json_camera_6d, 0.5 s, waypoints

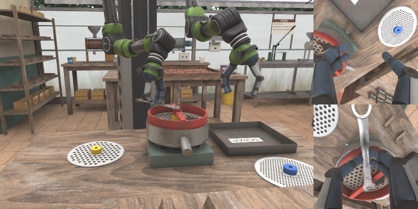R -7 -12 902, 4 95 31, 60 -27 75, 11, tips 0 -14 144, 12 15 146, -12 15 146. L 281 -47 776, 0 97 26, 74 17 -65, 70, tips 0 44 146, 12 -43 146, -12 -43 146. Base. Camera 1189, 0 -97 -26
{"right": {"position": [-0.007, -0.012, 0.902], "rotation": [-0.799, -0.154, 0.581, 0.599, -0.275, 0.752], "gripper": 0.011, "thumb": [0.000, -0.014, 0.144], "index": [0.012, 0.015, 0.146], "middle": [-0.012, 0.015, 0.146]}, "left": {"position": [0.281, -0.047, 0.776], "rotation": [0.675, -0.191, 0.713, 0.738, 0.174, -0.652], "gripper": 0.070, "thumb": [0.000, 0.044, 0.146], "index": [0.012, -0.043, 0.146], "middle": [-0.012, -0.043, 0.146]}, "base": [0.000, 0.000, 0.000]}

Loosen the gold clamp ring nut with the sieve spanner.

{"right": {"position": [-0.022, -0.004, 0.873], "rotation": [-0.944, -0.080, 0.320, 0.328, -0.309, 0.893], "gripper": 0.000, "thumb": [0.000, 0.008, 0.134], "index": [0.012, -0.008, 0.135], "middle": [-0.012, -0.008, 0.135]}, "left": {"position": [0.282, -0.047, 0.776], "rotation": [0.675, -0.192, 0.713, 0.738, 0.173, -0.652], "gripper": 0.070, "thumb": [0.000, 0.045, 0.146], "index": [0.012, -0.043, 0.146], "middle": [-0.012, -0.043, 0.146]}, "base": [0.000, 0.000, 0.000]}
